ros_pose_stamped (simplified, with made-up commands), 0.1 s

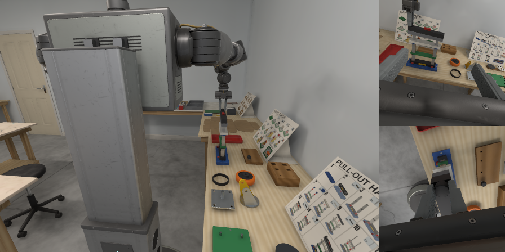R 651 -376 1078, 0 0 -100, -2 -100 0, 23. L 468 72 1181, 0 -99 -15, -100 0 0, 110. Base. Camera -523 -279 1353, 94 11 -33, 11 -99 -2
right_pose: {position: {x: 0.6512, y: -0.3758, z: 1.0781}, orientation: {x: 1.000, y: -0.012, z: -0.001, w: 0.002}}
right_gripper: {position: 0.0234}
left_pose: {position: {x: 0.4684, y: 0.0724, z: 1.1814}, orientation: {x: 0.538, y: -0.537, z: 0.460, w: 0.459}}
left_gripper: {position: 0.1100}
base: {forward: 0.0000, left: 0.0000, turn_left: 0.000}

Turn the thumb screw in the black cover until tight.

right_pose: {position: {x: 0.6515, y: -0.3759, z: 1.0779}, orientation: {x: 0.970, y: -0.245, z: -0.001, w: 0.002}}
right_gripper: {position: 0.0004}
left_pose: {position: {x: 0.4687, y: 0.0724, z: 1.1818}, orientation: {x: 0.537, y: -0.537, z: 0.461, w: 0.458}}
base: {forward: -0.0002, left: 0.0000, turn_left: 0.000}
